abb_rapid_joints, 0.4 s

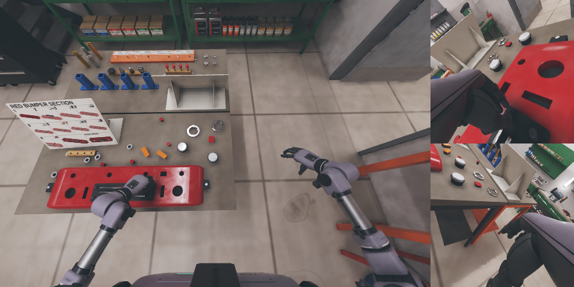R joints -20 49 114 59 -50 -22, 391 -390 142, 3 1 -100, 82 57 3, 96, tips 15 -12 123, 26 105 124, 5 106 125, -16 106 122, -40 102 103. L joints -38 37 122 39 -41 -15, 287 338 88, 3 -2 -100, -87 49 -3, 10, tips 15 -34 125, 22 -60 125, 5 -58 126, -11 -40 66, -27 -38 59. Torso joints 668. Base. Head 0 69. Camera 216 0 875, 36 0 -93, 0 -100 0
T_ROB_R: MoveAbsJ [-19.9,48.9,114.3,58.6,-50.1,-22.1], vmax, fine, tool0;
T_ROB_R: g_MoveTo 96.0;
T_ROB_R: Set_thumb [15.0,-12.0,123.1];
T_ROB_R: Set_index [25.9,105.4,124.4];
T_ROB_R: Set_middle [5.0,106.2,125.3];
T_ROB_R: Set_ring [-16.1,106.2,121.7];
T_ROB_R: Set_little [-39.7,102.0,103.2];
T_ROB_L: MoveAbsJ [-38.4,36.8,122.2,38.6,-40.9,-15.4], vmax, fine, tool0;
T_ROB_L: g_MoveTo 10.3;
T_ROB_L: Set_thumb [15.4,-33.8,124.5];
T_ROB_L: Set_index [21.6,-60.2,125.3];
T_ROB_L: Set_middle [5.0,-58.1,125.5];
T_ROB_L: Set_ring [-11.3,-40.1,66.1];
T_ROB_L: Set_little [-27.0,-37.6,59.2];
Set_torso [667.7];
Set_base [0.0,0.0,0.0];
Set_head [-0.1,68.8];

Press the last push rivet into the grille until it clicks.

T_ROB_R: Set_thumb [15.0,-11.9,123.1];
T_ROB_R: Set_ring [-16.1,106.2,121.8];
T_ROB_L: MoveAbsJ [-37.9,36.0,121.5,38.9,-41.1,-16.5], vmax, fine, tool0;
T_ROB_L: g_MoveTo 2.0;
T_ROB_L: Set_thumb [15.4,-37.6,123.9];
T_ROB_L: Set_index [21.5,-55.3,125.2];
T_ROB_L: Set_middle [5.0,-53.4,125.5];
T_ROB_L: Set_ring [-11.3,-40.1,65.4];
T_ROB_L: Set_little [-27.3,-37.5,59.5];
Set_base [0.0,0.1,0.0];
